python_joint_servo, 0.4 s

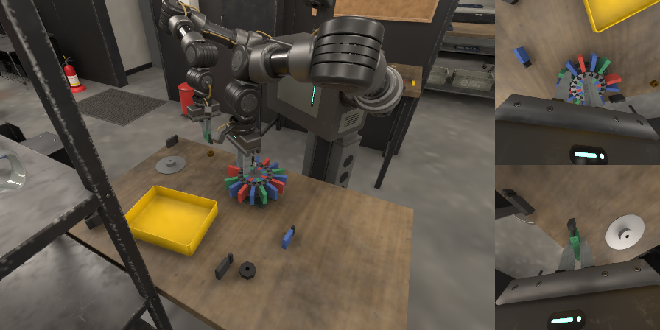R joints 116 25 -112 128 -67 12 -79, 420 -172 132, 0 0 -100, 100 -1 0, 11. L joints 120 21 -108 119 -70 21 6, 447 135 180, 0 -1 -100, -3 -100 1, 25. Torso joints 715. Base. Camera 768 651 641, -44 -67 -60, -83 55 -1
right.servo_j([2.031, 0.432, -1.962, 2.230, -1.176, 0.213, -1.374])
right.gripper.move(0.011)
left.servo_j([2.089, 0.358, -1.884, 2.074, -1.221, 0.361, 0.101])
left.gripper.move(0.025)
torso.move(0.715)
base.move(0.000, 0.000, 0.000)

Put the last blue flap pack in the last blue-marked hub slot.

right.servo_j([2.019, 0.163, -1.866, 2.238, -1.131, 0.220, -0.919])
right.gripper.move(0.000)
left.servo_j([1.987, 0.541, -1.966, 2.204, -1.219, 0.181, 0.227])
base.move(0.000, 0.000, -0.001)
